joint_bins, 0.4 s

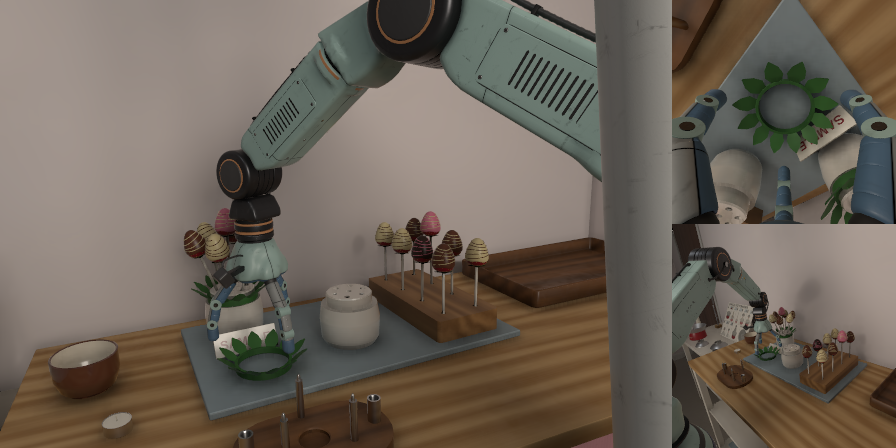R joints -29 45 76 -5 53 15, 517 295 79, 1 0 -100, 96 28 1, 137, tips 0 -77 147, 66 38 147, -66 38 147. Torso joints 280. Base. Camera -235 445 415, 91 -35 -22, -37 -93 -5

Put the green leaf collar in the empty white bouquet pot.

128 137 128 127 119 129 246 128 128 128 128 128 128 128 128 128 128 128 128 128
